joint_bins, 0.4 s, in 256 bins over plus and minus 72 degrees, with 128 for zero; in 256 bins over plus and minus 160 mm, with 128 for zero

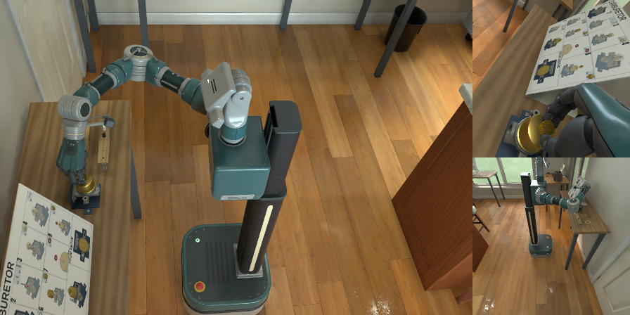R joints 92 39 -78 101 106 -67 -20, 505 7 982, 0 1 -100, 16 99 1, 15, tips 13 32 124, 24 63 125, 7 61 125, -10 40 61, -21 40 55. Torso joints 591. Base. Camera 217 815 2193, -13 -58 -81, -99 9 9

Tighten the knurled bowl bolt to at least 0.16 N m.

139 128 116 150 80 123 230 1 128 128 128 128 128 128 128 128 128 128 129 126 127 129 126 128 128 128 128
